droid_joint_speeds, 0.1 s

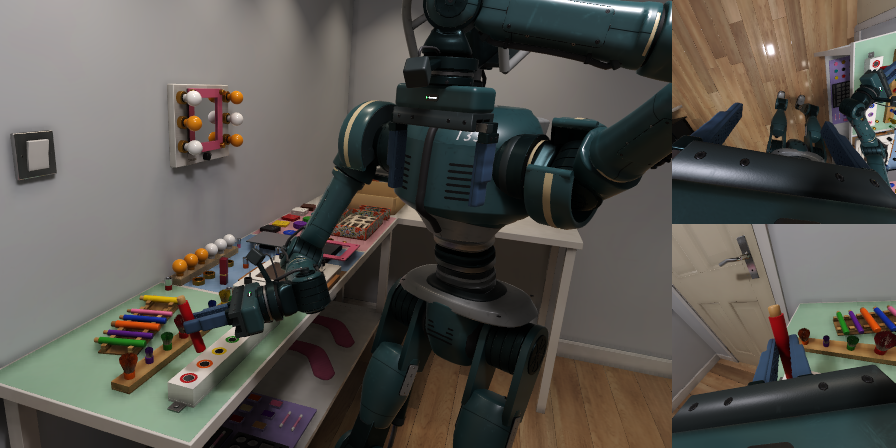R joints 21 18 -51 103 -46 -95 79, 511 -196 145, 76 -58 -28, -61 -79 -1, 16. L joints 133 43 -102 106 -55 98 -117, 379 173 438, 0 0 -100, 0 -100 0, 110. Torso joints 456. Base. Camera 894 518 556, -68 -68 -27, -71 70 5

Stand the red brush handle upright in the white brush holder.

[0.00, 0.02, -0.14, -0.42, -0.39, 0.19, 0.43, 1.00, 0.00, 0.00, 0.00, 0.00, 0.00, 0.00, 0.00, 0.00, 0.000, 0.000, 0.000, 0.00]
